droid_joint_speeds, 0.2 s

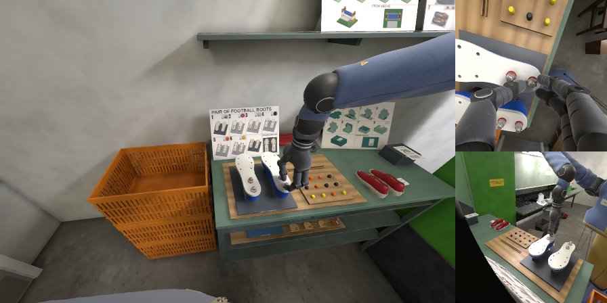R joints 124 24 -118 126 -62 17 -32, 589 -49 160, 0 0 -100, -76 -65 0, 20, tips 0 -22 177, 15 20 178, -15 20 178. Torso joints 661. Base. Camera 136 27 638, 72 29 -64, 37 -93 0

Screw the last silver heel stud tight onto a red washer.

[0.05, -0.05, -0.10, 0.01, 0.12, 0.00, -1.85, 0.87, 0.000, 0.000, 0.000, 0.000, 0.000, 0.000, 0.000, 0.000, 0.000, 0.012, 0.000, 0.000, 0.00]
